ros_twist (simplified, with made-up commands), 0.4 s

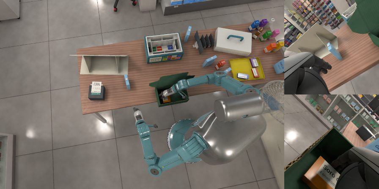R 448 57 798, 0 0 -100, 45 89 0, 64, tips 15 11 124, 20 92 128, 4 87 125. L 418 360 981, 8 -3 -100, -96 26 -8, 96, tips 15 12 123, 21 -106 124, 4 -106 125. Base. Camera 221 487 2278, 23 -18 -96, -60 -80 0

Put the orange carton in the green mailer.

right_twist: {linear: {x: 0.000, y: 0.000, z: 0.000}, angular: {x: 0.00, y: 0.00, z: 0.00}}
right_gripper: {position: 0.087}
right_thumb: {thumb_x: 0.000, thumb_y: -0.029, thumb_z: 0.000}
right_index: {index_x: 0.002, index_y: 0.039, index_z: -0.011}
right_middle: {middle_x: 0.000, middle_y: 0.022, middle_z: 0.000}
left_twist: {linear: {x: 0.000, y: 0.000, z: 0.000}, angular: {x: 0.00, y: 0.00, z: 0.00}}
left_gripper: {position: 0.096}
left_thumb: {thumb_x: 0.000, thumb_y: 0.000, thumb_z: 0.000}
left_index: {index_x: 0.000, index_y: 0.000, index_z: 0.000}
left_middle: {middle_x: 0.000, middle_y: 0.000, middle_z: 0.000}
cmd_vel: {linear: {x: 0.000, y: 0.000}, angular: {z: 0.000}}
